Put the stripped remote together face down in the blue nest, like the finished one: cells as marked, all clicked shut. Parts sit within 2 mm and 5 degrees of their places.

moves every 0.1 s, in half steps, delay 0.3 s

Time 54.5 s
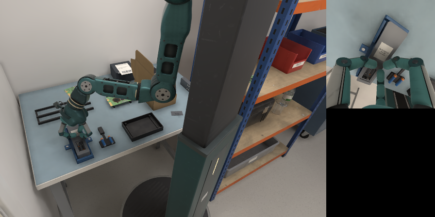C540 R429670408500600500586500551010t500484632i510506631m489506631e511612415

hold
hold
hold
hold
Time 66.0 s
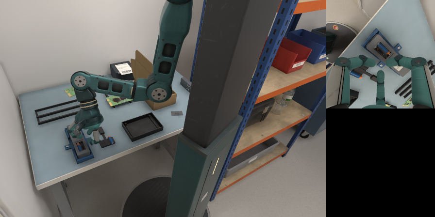C540 R436666401468595500424474560027t500479637i519511637m481511637e508612415

R502494507526434516500
R505496507525432510500
R507498508526432506500
R508504509527432498500
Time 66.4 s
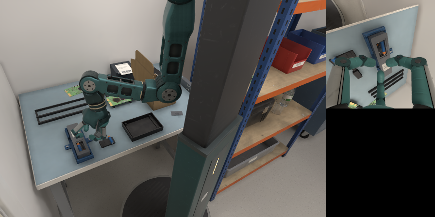C540 R436664402452588497413454519027t500479637i519511637m481511637e513612415

R509506508528432494500
R511508509526434490500
R515508510527434486500
R521508509526434480500
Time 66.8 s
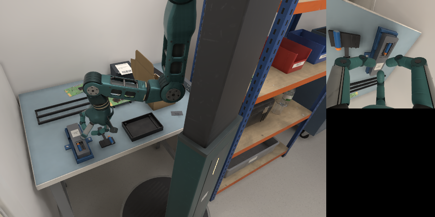C540 R437664404452587489420452465027t500479637i519511637m481511637e515612416

R525508510526436477500
R537508512524438473500
R548506513524438470500
R560508515523440472500
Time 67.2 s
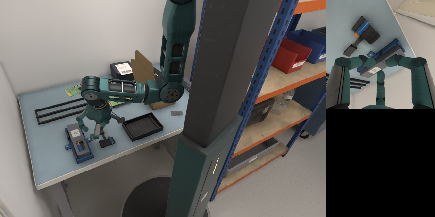C540 R441666406468594487445470422027t500479637i519511637m481511637e513612416

R564510516519446477500
R550518512511464486500
R527526508504482495500
R511520506501492498500
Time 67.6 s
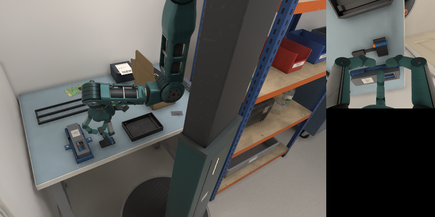C540 R451668409493600495483494402027t500479637i519511637m481511637e515612416

R503510503
hold
hold
hold
